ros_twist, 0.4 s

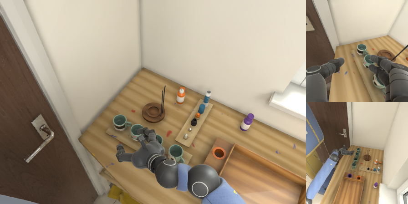R 483 197 148, 25 78 -57, 95 -30 0, 71, tips 0 -47 177, 15 46 178, -15 46 178. Camera 187 -120 971, 48 36 -80, 62 -78 2

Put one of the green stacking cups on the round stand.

twist: {linear: {x: 0.127, y: -0.079, z: -0.051}, angular: {x: 0.00, y: 0.00, z: 0.34}}
gripper: {position: 0.071}
thumb: {thumb_x: 0.000, thumb_y: 0.000, thumb_z: 0.000}
index: {index_x: 0.000, index_y: 0.000, index_z: 0.000}
middle: {middle_x: 0.000, middle_y: 0.000, middle_z: 0.000}
